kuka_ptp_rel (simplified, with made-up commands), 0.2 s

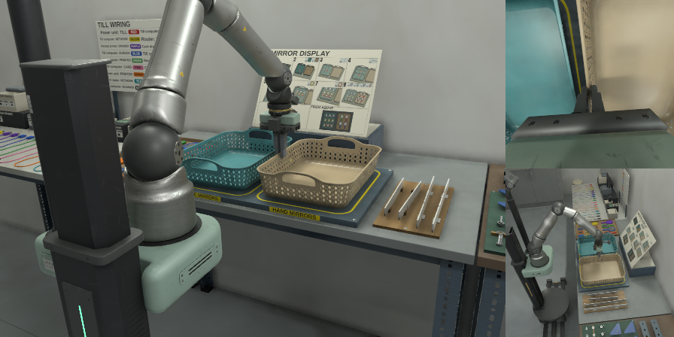R joints -18 36 -27 102 20 47 -18, 560 -25 79, 0 -1 -100, 0 -100 1, 6. Torso joints 517. Base. Camera -583 -575 479, 82 47 -33, 48 -88 -4

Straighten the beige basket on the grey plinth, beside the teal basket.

PTP_REL {A1 -0.02, A2 -0.03, A3 0.03, A4 0.00, A5 -0.02, A6 0.01, A7 -0.13}
GRIP(21.4)
